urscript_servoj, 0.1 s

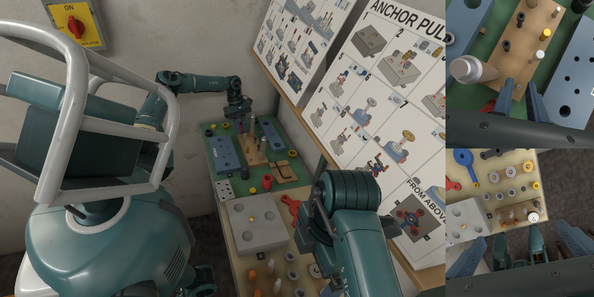R joints 116 33 -89 107 -65 98 -104, 383 -97 1122, 0 0 -100, 0 -100 0, 110. L joints 103 79 -128 58 -49 75 -104, 401 584 881, 13 -40 -91, -95 -31 0, 20. Torso joints 386. Base. Camera 202 -268 1605, 9 72 -69, 99 -16 -3
servoj([2.0219, 0.5720, -1.5485, 1.8645, -1.1274, 1.7095, -1.8118]) # right
rq_move(0) # right
servoj([1.7992, 1.3829, -2.2315, 1.0165, -0.8513, 1.3072, -1.8234]) # left
rq_move(208) # left
set_torso([0.386])
set_base([0.000, 0.000, 0.0000])

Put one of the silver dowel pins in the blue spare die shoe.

servoj([1.7467, 1.3651, -2.2325, 0.9987, -0.8132, 1.2732, -1.8510]) # left
set_base([0.000, 0.000, 0.0001])
